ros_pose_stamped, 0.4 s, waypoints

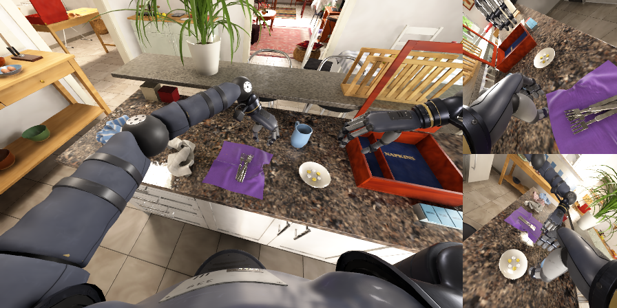R 393 -407 193, 7 19 -98, 35 91 20, 55, tips 15 11 124, 21 81 125, 4 82 125, -13 82 122, -28 84 109. L 534 -175 93, 0 0 -100, 36 93 0, 30, tips 15 -24 124, 21 -69 125, 4 -70 125, -13 -70 122, -27 -71 109. Base. Head -6 52. Camera 125 -8 544, 62 -6 -78, -10 -100 0
right_pose: {position: {x: 0.3931, y: -0.4072, z: 0.1933}, orientation: {x: 0.183, y: 0.978, z: 0.099, w: 0.018}}
right_gripper: {position: 0.0552}
right_thumb: {thumb_x: 0.0147, thumb_y: 0.0114, thumb_z: 0.1240}
right_index: {index_x: 0.0212, index_y: 0.0815, index_z: 0.1253}
right_middle: {middle_x: 0.0039, middle_y: 0.0817, middle_z: 0.1251}
right_ring: {ring_x: -0.0127, ring_y: 0.0821, ring_z: 0.1216}
right_little: {little_x: -0.0278, little_y: 0.0839, little_z: 0.1093}
left_pose: {position: {x: 0.5339, y: -0.1753, z: 0.0932}, orientation: {x: -0.184, y: -0.983, z: 0.000, w: 0.000}}
left_gripper: {position: 0.0300}
left_thumb: {thumb_x: 0.0148, thumb_y: -0.0244, thumb_z: 0.1243}
left_index: {index_x: 0.0208, index_y: -0.0692, index_z: 0.1253}
left_middle: {middle_x: 0.0043, middle_y: -0.0696, middle_z: 0.1250}
left_ring: {ring_x: -0.0126, ring_y: -0.0699, ring_z: 0.1215}
left_little: {little_x: -0.0274, little_y: -0.0715, little_z: 0.1090}
base: {forward: 0.0000, left: 0.0000, turn_left: 0.000}
head: {pan: -0.099, tilt: 0.902}

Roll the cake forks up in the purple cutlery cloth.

right_pose: {position: {x: 0.4031, y: -0.3921, z: 0.1912}, orientation: {x: 0.193, y: 0.977, z: 0.089, w: 0.016}}
right_gripper: {position: 0.0400}
right_thumb: {thumb_x: 0.0148, thumb_y: 0.0195, thumb_z: 0.1240}
right_index: {index_x: 0.0212, index_y: 0.0729, index_z: 0.1253}
right_middle: {middle_x: 0.0039, middle_y: 0.0731, middle_z: 0.1252}
right_ring: {ring_x: -0.0126, ring_y: 0.0735, ring_z: 0.1216}
right_little: {little_x: -0.0279, little_y: 0.0751, little_z: 0.1093}
left_pose: {position: {x: 0.4889, y: -0.1579, z: 0.0930}, orientation: {x: -0.185, y: -0.983, z: 0.000, w: 0.000}}
left_gripper: {position: 0.0359}
left_thumb: {thumb_x: 0.0148, thumb_y: -0.0214, thumb_z: 0.1243}
left_index: {index_x: 0.0208, index_y: -0.0722, index_z: 0.1253}
left_middle: {middle_x: 0.0043, middle_y: -0.0726, middle_z: 0.1250}
left_ring: {ring_x: -0.0126, ring_y: -0.0728, ring_z: 0.1215}
left_little: {little_x: -0.0274, little_y: -0.0744, little_z: 0.1090}
